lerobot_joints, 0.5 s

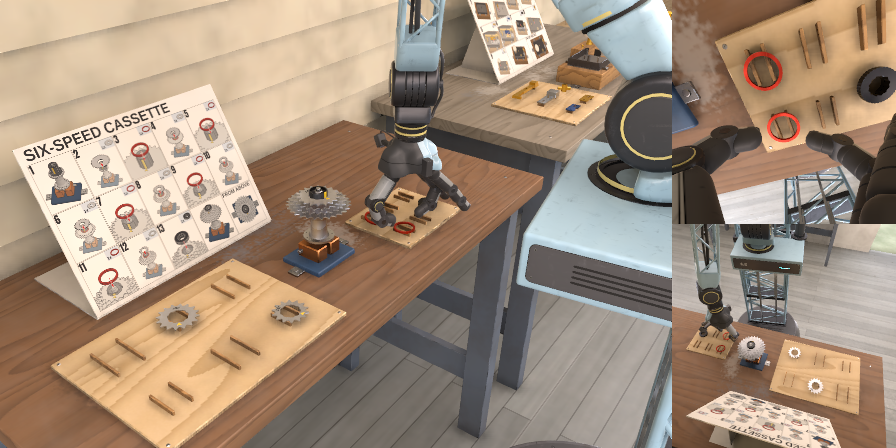R joints -1 35 -17 138 49 13 59, 474 -104 29, 1 0 -100, -51 -86 -1, 48, tips 0 -37 158, 30 123 158, 0 35 160, -30 124 157. Torso joints 550. Camera 19 995 693, 42 -76 -50, -87 -49 0
{"j1.pos": -1.1, "j2.pos": 34.7, "j3.pos": -16.9, "j4.pos": 137.6, "j5.pos": 49.4, "j6.pos": 12.9, "j7.pos": 58.9, "grip.pos": 32, "thumb_x.pos": 0.0, "thumb_y.pos": -36.8, "thumb_z.pos": 158.1, "index_x.pos": 30.3, "index_y.pos": 123.4, "index_z.pos": 158.3, "middle_x.pos": 0.0, "middle_y.pos": 34.5, "middle_z.pos": 159.6, "ring_x.pos": -30.3, "ring_y.pos": 124.4, "ring_z.pos": 157.0, "t1.pos": 549.7}

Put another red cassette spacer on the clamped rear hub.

{"j1.pos": 2.0, "j2.pos": 36.5, "j3.pos": -13.4, "j4.pos": 137.3, "j5.pos": 51.2, "j6.pos": 10.5, "j7.pos": 56.9, "grip.pos": 32, "thumb_x.pos": 0.0, "thumb_y.pos": -36.9, "thumb_z.pos": 158.0, "index_x.pos": 30.3, "index_y.pos": 125.2, "index_z.pos": 156.3, "middle_x.pos": 0.0, "middle_y.pos": 35.1, "middle_z.pos": 159.9, "ring_x.pos": -30.3, "ring_y.pos": 125.2, "ring_z.pos": 157.2, "t1.pos": 549.7}
